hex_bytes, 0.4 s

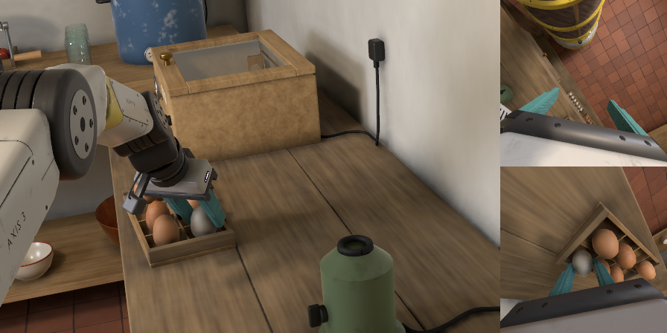R -137 543 1167, 22 82 53, -92 0 38, 42. L -375 306 929, 0 100 0, -84 0 55, 110. Camera 589, -4 37 93, 99 11 0

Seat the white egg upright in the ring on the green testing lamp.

8087F17EB800800800A49800800800800800800000
